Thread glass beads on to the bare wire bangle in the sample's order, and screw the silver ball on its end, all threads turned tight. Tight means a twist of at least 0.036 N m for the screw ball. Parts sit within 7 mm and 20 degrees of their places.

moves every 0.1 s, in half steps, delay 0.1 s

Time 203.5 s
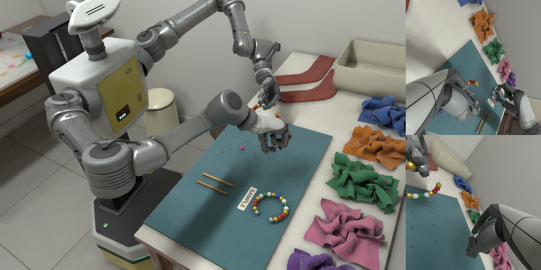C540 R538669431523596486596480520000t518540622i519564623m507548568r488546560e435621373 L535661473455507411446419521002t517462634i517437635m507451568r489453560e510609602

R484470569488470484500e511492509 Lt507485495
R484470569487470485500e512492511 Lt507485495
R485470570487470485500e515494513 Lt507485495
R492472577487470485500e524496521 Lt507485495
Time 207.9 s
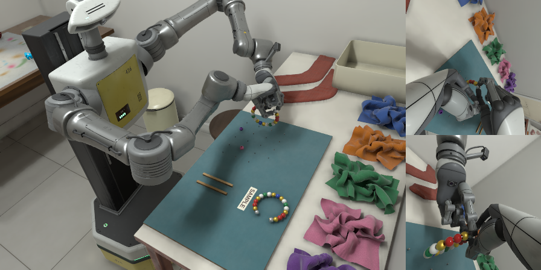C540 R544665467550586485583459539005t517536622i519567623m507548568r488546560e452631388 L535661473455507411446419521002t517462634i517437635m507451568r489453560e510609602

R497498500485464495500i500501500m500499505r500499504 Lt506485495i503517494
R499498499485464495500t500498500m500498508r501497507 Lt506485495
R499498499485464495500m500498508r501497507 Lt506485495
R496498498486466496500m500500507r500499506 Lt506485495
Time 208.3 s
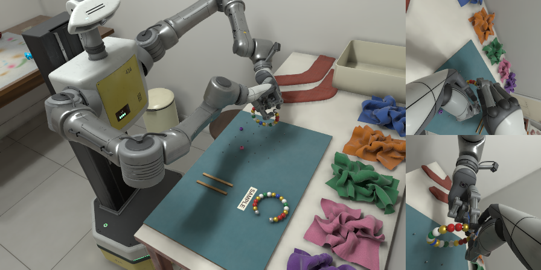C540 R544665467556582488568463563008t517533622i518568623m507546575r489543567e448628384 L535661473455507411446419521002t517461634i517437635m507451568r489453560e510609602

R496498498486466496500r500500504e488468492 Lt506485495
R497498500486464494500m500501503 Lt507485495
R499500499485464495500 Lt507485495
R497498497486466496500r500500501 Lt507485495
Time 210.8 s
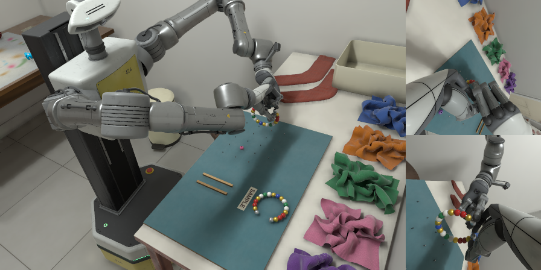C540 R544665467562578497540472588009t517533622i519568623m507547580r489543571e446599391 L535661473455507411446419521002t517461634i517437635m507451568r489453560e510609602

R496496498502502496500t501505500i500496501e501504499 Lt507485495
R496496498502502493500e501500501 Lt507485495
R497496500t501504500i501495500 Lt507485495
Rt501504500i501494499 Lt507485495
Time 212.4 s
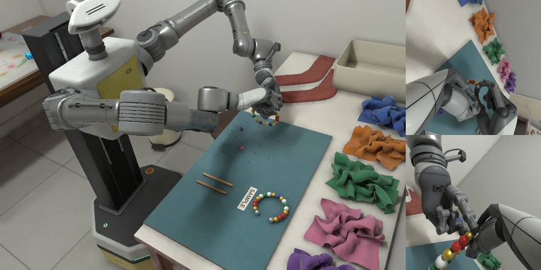C540 R544665467565576497576436505000t518539622i519563623m507547570r489545562e453604398 L535661473455507411446419521002t517461634i517437635m507451568r489453560e510609602

Lt507485495
Rt500507498m500501498r500501499 Lt507485495
R499496501 Lt507485495
Lt507485495
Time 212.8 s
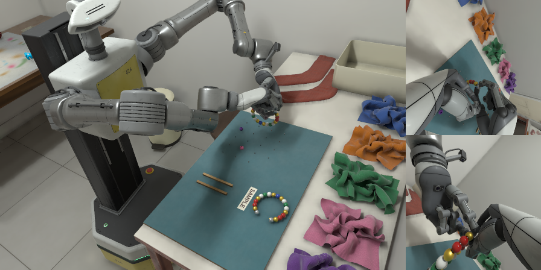C540 R544665467565576496576436505001t518539622i519563623m507548568r489546561e453604398 L535661473455507411446419521002t517461634i517437635m507451568r489453560e510609602

Lt507485495
Lt507485495
Lt507485495
Rt500507498i501493498 Lt507485495
Rt500503499i500497499 Lt507485495
R497496500501502499500t500499500i500500499 Lt507485495
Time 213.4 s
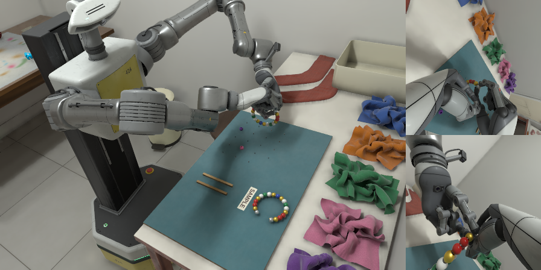C540 R544665467565576497576436506001t518539622i519563624m507548568r489546560e453604398 L535661473455507411446419521002t517461634i517437635m507451568r489453560e510609602

Ri500501500 Lt507485495
R497498500503502500500i500501500 Lt507485495
R497498500484482501500t500499500i500501500 Lt507485495
R499498501460454501500t500498500i500502500e478474485 Lt507485495
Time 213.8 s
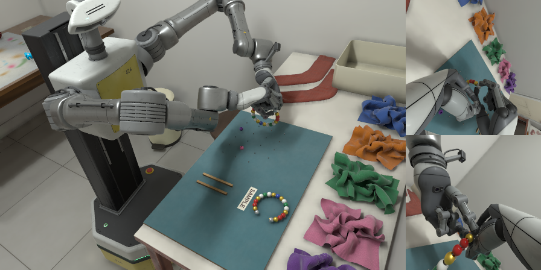C540 R544665467565576497576436505003t517537622i518565624m507548568r489546560e453603397 L535661474455507411446419521002t517461634i517437635m507451568r489453560e510609602

R500496500445434502500t499496499i499503499 Lt507485495
R500496500440428503500i500503500 Lt507485495
R497496500440428503500i500501500 Lt507485495
R497496500442430504500t500500501 Lt507485495
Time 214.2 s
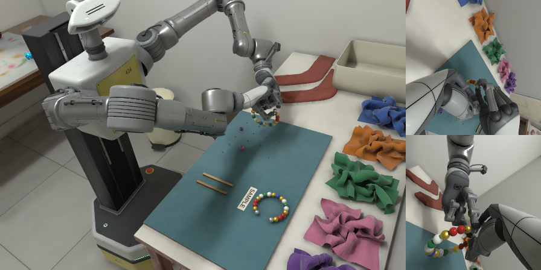C540 R545665468565575496561450561009t517533621i518568623m507548568r489546560e447598393 L535661473455507411445419521002t517461634i517437635m507451568r489453560e510609602

R499498496457448504500 Lt507485495
R497498494480476502500t500501500 Lt507485495
R497498497496494501500 Lt507485495
Rm500499504r500499503 Lt507485495
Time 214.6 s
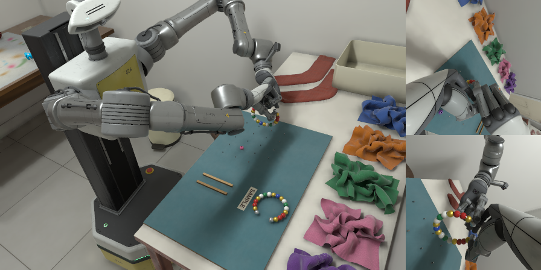C540 R545665468565576496540469586008t517533622i518568624m507548568r489546560e446599391 L535661473455507411446419521001t517461634i517437635m507451568r489453560e510609602

R497498500m499499513r500497511 Lt507485495
R496498498t500503500i500496500 Lt507485495
R496498496501502499500t500504500i500495500r500499507 Lt507485495
R496498496 Lt507485495
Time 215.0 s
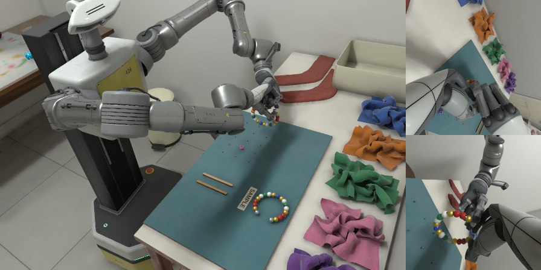C540 R545665468565576497541469586005t517535622i518566624m506547579r489543571e446599391 L535661473455507411446419521002t517461634i517437635m507451568r489453560e510609602

Rt501504501i501495500 Lt507485495
Rt500499500i500499499 Lt507485495
Rt500502499i501496498m500500499r500500499 Lt507485495
R497498500517520498500t500505498i501494497m500500497r500500497e504496507 Lt507485495
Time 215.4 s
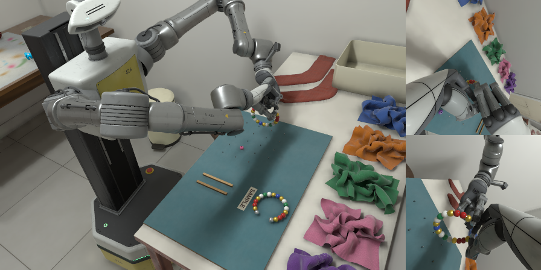C540 R544665467565576496541469586003t517536622i519564624m506547580r489543571e445599391 L535661473455507411446419521001t517461634i517437635m507451568r489453560e510609602

R496498501541546498500t501508498i501493497m500500496 Lt507485495
R496498501554562497500t501507498r500500497 Lt507485495
R496500498557568497500t501508497i501493497m500500497r500500497e524510524 Lt507485495
R494502497557568497500t501507497m500500497r500500497 Lt507485495
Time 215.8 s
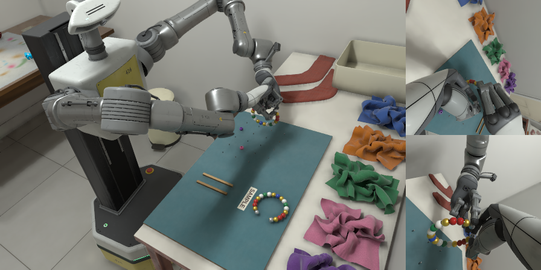C540 R544665467565576497564447556001t518538622i519563623m507547576r489543568e448598394 L535661474455507411445419521002t517462634i517437635m507451568r489453560e510609602

R494500500555568496500t500507498m500500497r500500497e537536526 Lt507485495
R494500500540550496500m500500497r500501497 Lt507485495
R494500500517524498500 Lt507485495
Rm500500497r500501497 Lt507485495
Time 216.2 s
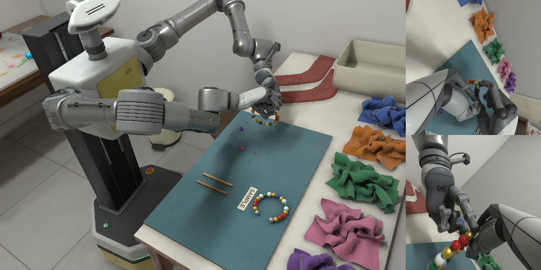C540 R544665467565576497576435507001t518538622i519563623m507547572r489544564e453604397 L535661474455507411446419521002t517462634i517437635m507451568r489453560e510609602

Lt507485495
Rt500506498m500500498r500501498 Lt507485495
R499498501501500499500t500503499i500497499m500501500r500500501 Lt507485495
R497498500503502500500t500499500i500501500m500500502 Lt507485495
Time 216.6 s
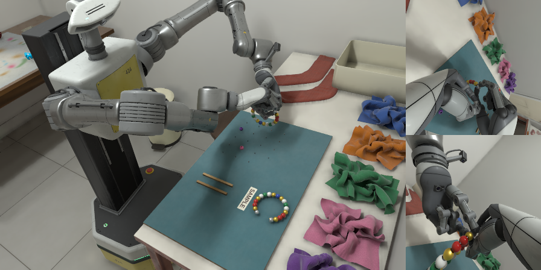C540 R544665467565576496576435506001t518538622i519563623m507547570r489545561e453604398 L535661473455507411446419521002t517462634i517437635m507451568r489453560e510609602

R497498500m500500502 Lt507485495
R497496500501502499500t500499500 Lt507485495
R497496500486482499500t500499500i500500499e492486497 Lt507485495
R499498499462456502500t500498500i500502500 Lt507485495
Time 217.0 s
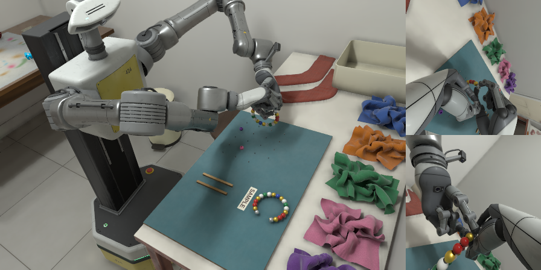C540 R544665467565576497576435506003t517536622i519565624m507547571r489545563e453603398 L535661473455507411446419521002t517462634i517437635m507451568r489453560e510609602

R499496499446438503500t500497500i500504500 Lt507485495
R497496497440430503500i500503500e469476474 Lt507485495
R496496498440428503500m500500504r500499504 Lt507485495
R496498498442430504500t500499500m500500506r500499506 Lt507485495
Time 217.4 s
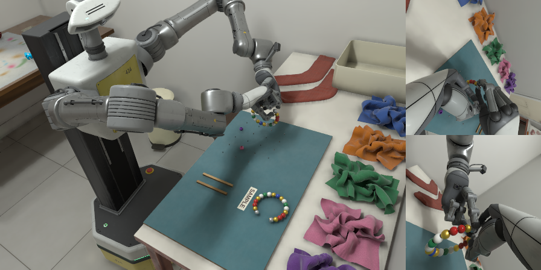C540 R544665467566575496562449560008t517534622i519568624m507547572r489545563e447597393 L535661473455507411446419521002t517461634i517437635m507451568r489453560e510609602

R496498496457450504500i499501500m500500506r500499506 Lt507485495
R497498494m500500504r500500504 Lt507485495
Rr500500503 Lt507485495
Rm500500502 Lt507485495
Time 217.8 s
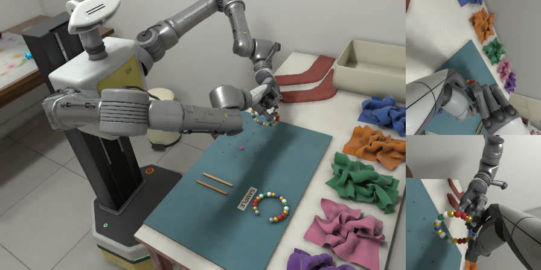C540 R544665467566575496542468585009t517533622i518569624m507547578r489543570e445598391 L535661473455507411446419521002t517461634i517437635m507451568r489453560e510609602

Lt507485495
Lt507485495
R497498500500498500500 Lt507485495
R496498498 Lt507485495
Lt507485495
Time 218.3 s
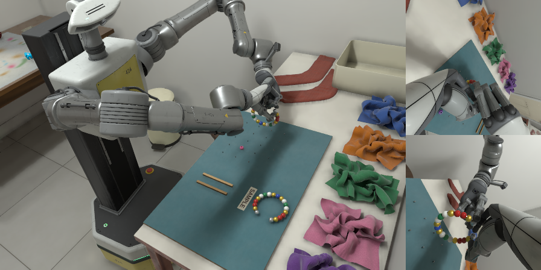C540 R544665467565576497541468585009t517533622i518569624m507547580r489543571e445599391 L535661473455507411446419521002t517461634i517437635m507451568r489453560e510609602

Lt507485495
Lt507485495
Lt507485495
Rt500502500i500498500 Lt507485495
R499498501499498499500t501504500i501495500 Lt507485495
R500498500497496500500t501504500 Lt507485495
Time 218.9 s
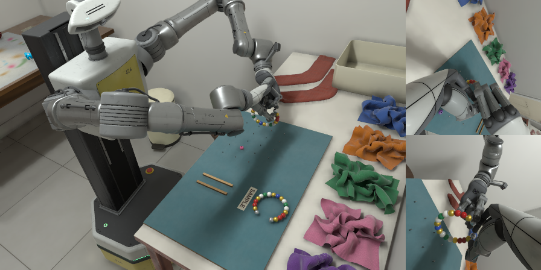C540 R544665467566575497541468586006t517535622i518568624m507547580r489543571e445599390 L535661473455507411446419521002t517461634i517437635m507451568r489453560e510609602

R499498499497496500500t501504500i501495500 Lt507485495
Rt500504500i500495500 Lt507485495
R497498500t499500500i500499500 Lt507485495
R497498500507508499500t500502499i500497498r500500499 Lt507485495
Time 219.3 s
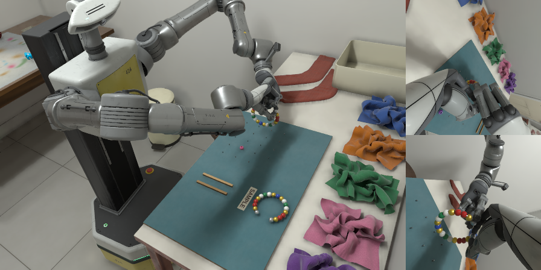C540 R544665467566575497539469587002t517537622i519564625m507547580r489543571e445600390 L535661473455507411446419521001t517461634i517437635m507451568r489453560e510609602

R499498501530534497500t500506498i501494497m500500497r500500497 Lt507485495
R496498501551558497500t500508497i501493496e512486522 Lt507485495
R494498500560570497500t500507498m500500496r500500497 Lt507485495
R496498498562572497500t500508498i501493497m500500497r500500497 Lt507485495
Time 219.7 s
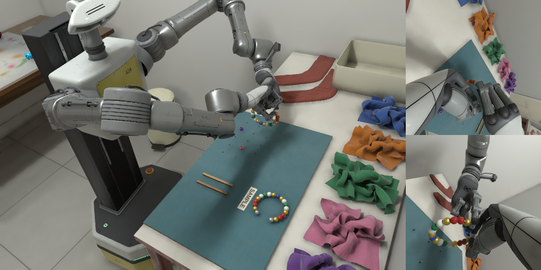C540 R544664467566575498564447556001t518538622i519563623m507547577r489544568e447598394 L535661473455507411446419521002t517462634i517437635m507451568r489453560e510609602

R496502498562574497500t500508498m500500497r500500497e537536526 Lt507485495
R494502497551564497500t500507497m500500497r500500497 Lt507485495
R494502500530538497500t500507497m500500497r500501497 Lt507485495
Lt507485495
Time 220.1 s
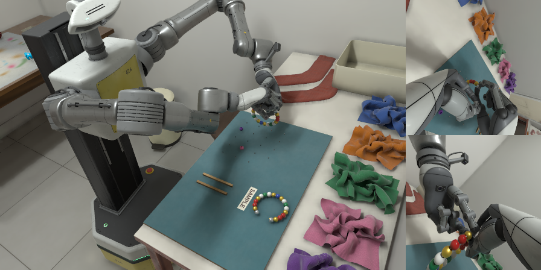C540 R544665467565576497576435504000t518539622i519563623m507547573r489544564e453604397 L535661474455507411446419521002t517462634i517437635m507451568r489453560e510609602

R497498500501504499500t500507498m500500497r500501497 Lt507485495
Lt507485495
Lt507485495
Rt500504499i501495498r500501499 Lt507485495
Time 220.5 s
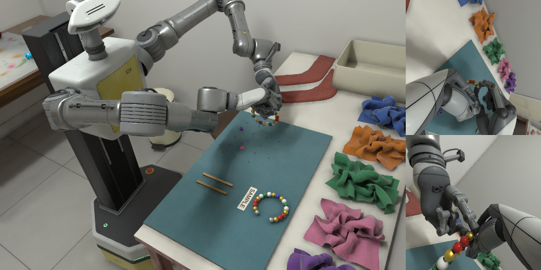C540 R544665467566575497576434503000t518539622i519563623m507547570r489545561e454605398 L535661473455507411446419521002t517462634i517437635m507451568r489453560e510609602

Rt500501500i500499500m500500501r500500501 Lt507485495
R497496500503502500500t500499500i500501500 Lt507485495
Lt507485495
R497498500494494500500t500499499i500501499 Lt507485495
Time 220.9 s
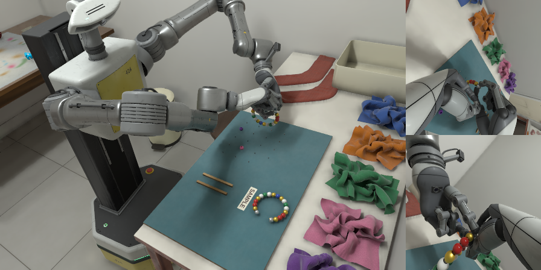C540 R544665467565576497576435501002t517537622i519565624m507547571r489545562e454605398 L535661473455507411446419521002t517462634i517437635m507451568r489453560e510609602

R499498499473468500500e484478488 Lt507485495
R499496499452442501500t499497500i499503500 Lt507485495
R496494498440430503500 Lt507485495
R496498498438428503500i500502500e470478476 Lt507485495
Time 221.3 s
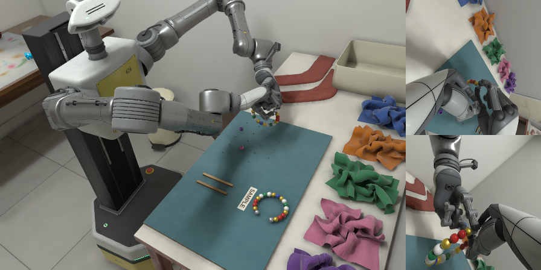C540 R544665467566575497568442544006t517535622i518567623m507547571r489545562e449599394 L535661473455507411446419521002t517462634i517437635m507451568r489453560e510609602

R497496500438428503500i500501500m500500504r500499503 Lt507485495
R497498497445436504500t500499500m500500506r500499506 Lt507485495
R497498494469462504500t500499500m500500507r500499506 Lt507485495
R496498496490486501500t500499500m500500505r500500505 Lt507485495
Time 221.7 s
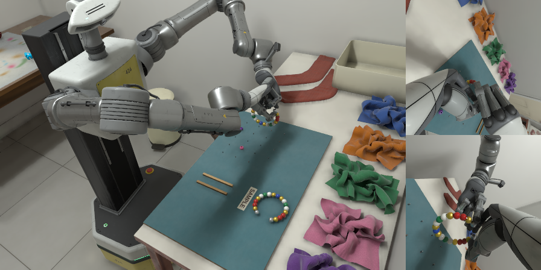C540 R544665467566575496542467585007t517534622i518568623m507547576r489544568e445598391 L535661473455507411446419521002t517462634i517437635m507451568r489453560e510609602

Rr500500503 Lt507485495
Rm500500502r500500502 Lt507485495
Lt507485495
Rr500500501 Lt507485495
R499498499499498501500t500503500i500496500 Lt507485495
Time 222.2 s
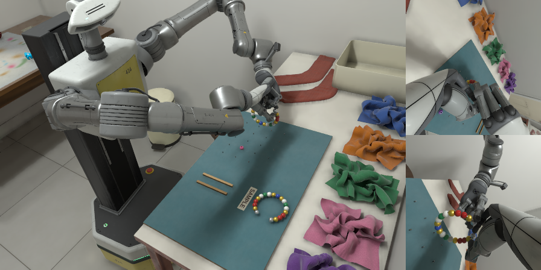C540 R544665467566575497541468585008t517533622i518568623m507546580r489544571e445599390 L535661473455507411446419521002t517462634i517437635m507451568r489453560e510609602

R500496500497496500500t501504500 Lt507485495
Rt501504500i501495500 Lt507485495
Rt501504500i501495500 Lt507485495
Rt501504500i501495500 Lt507485495
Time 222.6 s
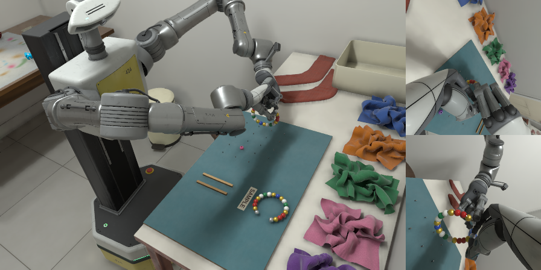C540 R544665467566575497539469586002t517537622i519564624m507546580r489544571e445599390 L535661473455507411446419521002t517461634i517437635m507451568r489453560e510609602

Rt500502500i500498499 Lt507485495
R497498500518520499500t500504498i500496497m500501498r500500498 Lt507485495
R497498500543548499500t501507497i501493496m500500496r500500497 Lt507485495
R496500501557566497500t500507497r500500497e517488528 Lt507485495
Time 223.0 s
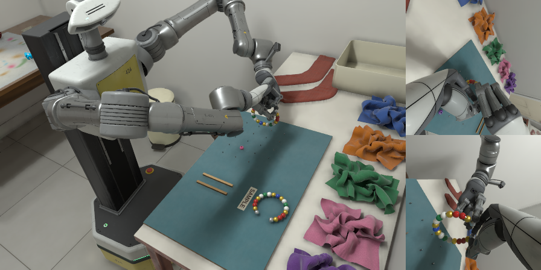C540 R544665467565576498552457574001t518538622i519563623m507547578r489544570e446598392 L535661473455507411446419521002t517462634i517437635m507451568r489453560e510609602

R494500500560572497500t500507498i501493497m500500497r500500497 Lt507485495
R496500498560572497500t500507498m500500497r500500497e534524529 Lt507485495
R496500498560572497500t500507498m500500497r500500497e540536532 Lt507485495
R496502498543552496500t500507498m500500497r500500497 Lt507485495
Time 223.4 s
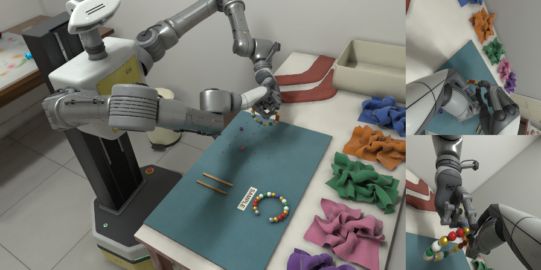C540 R544665467565576498575436516000t518538622i519563623m507547574r489544566e452601397 L535661473455507411445419521002t517462634i517437635m507451568r489453560e510609602

R496502498519526497500t500507498m500500497r500501497 Lt507485495
Lt507485495
Rt500506498m500500497r500501497 Lt507485495
R497498500t500506498 Lt507485495
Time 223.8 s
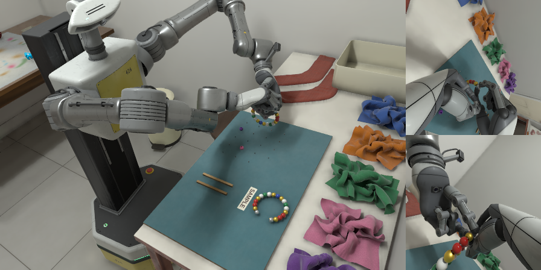C540 R544665467566575497575434502000t518539622i519563623m507547570r489545562e454603399 L535661473455507411446419521001t517461634i517437635m507451568r489453560e510609602

Rt500503499i500497499m500500499r500500499 Lt507485495
Rt500499500i500501500m500500502r500500502 Lt507485495
R497498500503502500500 Lt507485495
Rt500499500 Lt507485495
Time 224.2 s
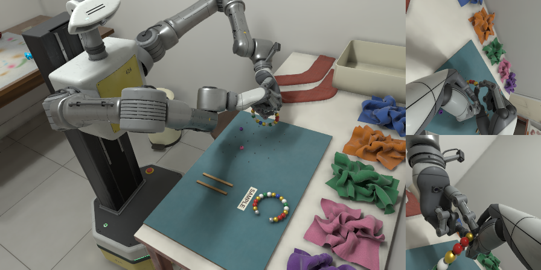C540 R544665467566575497575434501002t518537622i519564624m507547571r489545563e454603399 L535661473455507411446419521002t517461634i517437635m507451568r489453560e510609602

R500498500484482501500t500499500i500501500 Lt507485495
R500496500460452501500t500498500i500502500e477472483 Lt507485495
R499496499442434501500t499496500i499504500 Lt507485495
R497496500438428503500i499503500 Lt507485495
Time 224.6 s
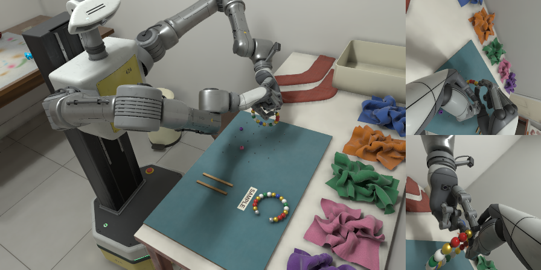C540 R544665467566575496571439537005t517535622i518566624m507547571r489545563e450598396 L535661473455507411446419521002t517462634i517437635m507451568r489453560e510609602

R497498500438426503500t500498500m500500501r500499501 Lt507485495
R499498499439426504500m500500505r500499504 Lt507485495
R497500494455448503500m500500506r500499506 Lt507485495
R496498496480476502500m500500506r500499506 Lt507485495
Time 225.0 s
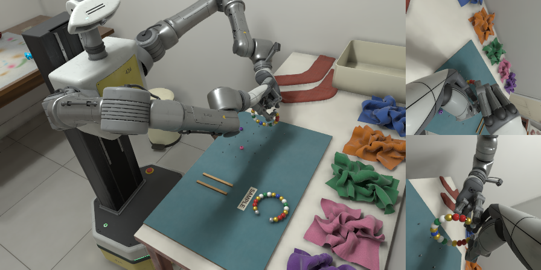C540 R545665467566575496543467584008t517533622i518568624m507547576r489544567e446598392 L535661473455507411446419521002t517462634i517437635m507451568r489453560e510609602

Rm500500502 Lt507485495
R497496500m499500502r500500502 Lt507485495
Ri500499500m499500502 Lt507485495
R499498499499498501500t501503501i501496500 Lt507485495
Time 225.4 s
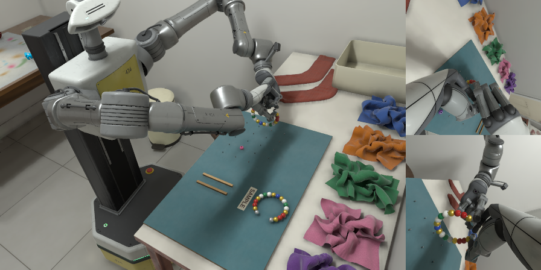C540 R544665467566575497540468586008t517533622i518568624m507547579r489543571e446599391 L535661473455507411446419521002t517462634i517437635m507451568r489453560e510609602

R496496498t501504501i501495500 Lt507485495
R496496498499498501500i501494500 Lt507485495
R496498498500498500500t501505500i500495500 Lt507485495
Rt501503500i500499500 Lt507485495
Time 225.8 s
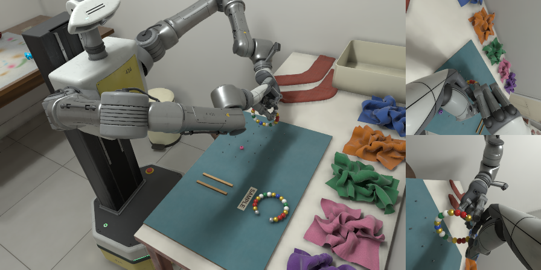C540 R544665467565576497539469587002t517537623i519564625m506546580r489543571e445599390 L535661473455507411446419521001t517461634i517437635m507451568r489453560e510609602

Rt500503499i500497498 Lt507485495
R497498503517520498500t500505497i501493496m500500497r500500497 Lt507485495
R497498503541548498500t500508497i501491496e510478526 Lt507485495
R496498501555564498500t500508497m500500496r500500497 Lt507485495
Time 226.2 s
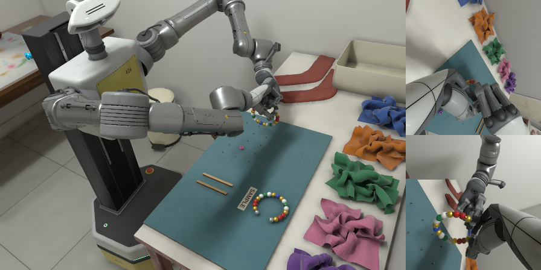C540 R544665467565576498551458575000t518538622i519563624m506547577r489544569e446597392 L535661473455507411446419521002t517462634i517437635m507451568r489453560e510609602

R496498498560568497500t500508498m500500497r500500497e524500529 Lt507485495
R496500498558570496500t500508498m500500497r500500497 Lt507485495
R496500498557572497500t500508498m500500497r500500497 Lt507485495
R494502497541552498500t500508497m500500497r500501497e530528524 Lt507485495
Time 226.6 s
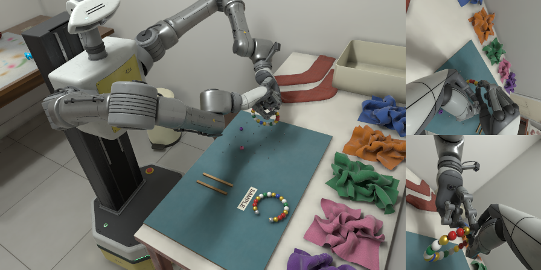C540 R544665467565576498575436519000t518538622i519562624m507547574r489544565e451600398 L535661473455507411446419521002t517462634i517437635m507451568r489453560e510609602

R496502498517524498500 Lt507485495
Rt500508497m500500497r500501497 Lt507485495
R497498500500502500500t500507497m500500497 Lt507485495
Rt500507497m500501497r500501498 Lt507485495
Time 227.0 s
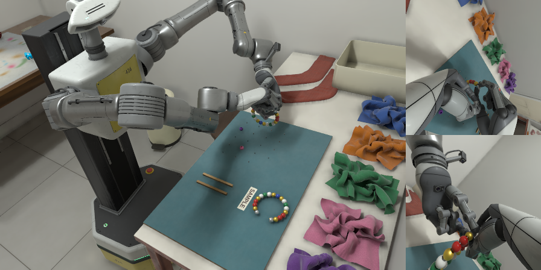C540 R544665467565576497576435506000t518538622i519563624m507547570r489545562e453601399 L535661473455507411446419521002t517461634i517437635m507451568r489453560e510609602

Rt500507497 Lt507485495
Rt500507498i501493497m500501499r500501499 Lt507485495
Rt500503499i501497498 Lt507485495
R497496500501502499500t500499500i500501500m500499501r500499501 Lt507485495
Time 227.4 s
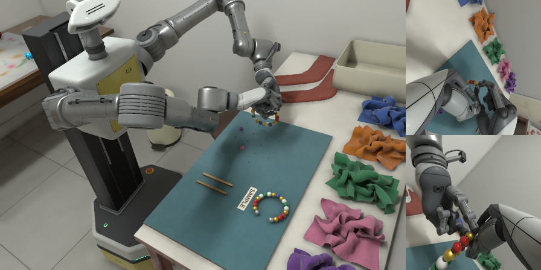C540 R544665467565576497576435506001t518538622i519563624m507548568r489546560e453601400 L535661473455507411446419521002t517461634i517437635m507451568r489453560e510609602

Rr500499501 Lt507485495
R497498500503502500500 Lt507485495
R497498500484482501500t500499500i500501500 Lt507485495
R499496499460454501500t500498500i500502500e476480479 Lt507485495
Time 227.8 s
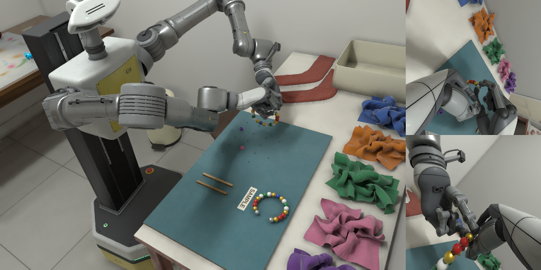C540 R544665467565576497575435510003t517536622i519564624m507547569r489545561e453600399 L535661474455507411446419521002t517461634i517437635m507451568r489453560e510609602

R497496497446436500500t499496500i499504500 Lt508485495
R497496497442430501500e469480472 Lt507485495
R497498500440428503500m500500502r500500502 Lt507485495
R497498500439430504500t500499500m500500506r500499505 Lt507485495
